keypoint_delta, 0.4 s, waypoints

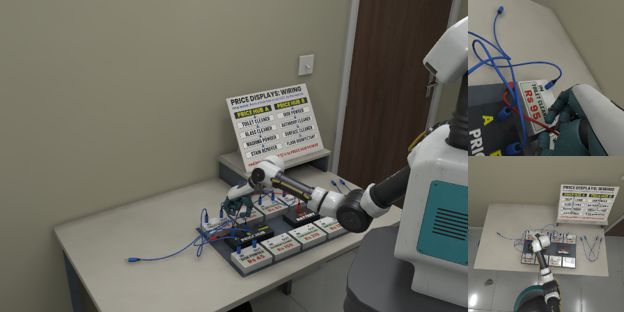R 27 833 1298, 0 100 1, -97 0 25, 5, tips 18 32 106, 18 61 108, 7 43 74, -10 40 66, -21 39 60. Base. Camera 899, 1 42 91, 100 -2 0

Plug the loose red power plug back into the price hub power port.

R501500501493500499503500497t500504500i501492500m500501499r500500500l500500500 B500500499
